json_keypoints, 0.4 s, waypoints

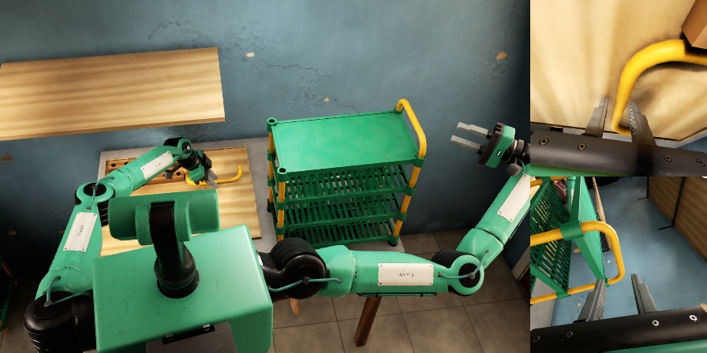R 322 -781 441, 64 77 8, -1 -9 100, 36. L 700 -173 24, -5 -50 -86, 99 -14 2, 30. Base. Camera -465 -32 1363, 64 -18 -75, -27 -96 0
{"right": {"points": [245.0, -873.2, 431.9, 321.9, -778.7, 413.2, 321.3, -784.0, 469.4]}, "left": {"points": [706.9, -112.8, 127.3, 725.0, -176.5, 24.2, 675.7, -169.5, 23.3]}, "base": [0.0, 0.0, 0.000]}

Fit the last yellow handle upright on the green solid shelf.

{"right": {"points": [245.4, -873.2, 431.8, 322.2, -778.6, 413.0, 321.8, -783.9, 469.3]}, "left": {"points": [706.7, -113.2, 126.1, 710.0, -174.7, 22.7, 690.2, -171.9, 22.3]}}
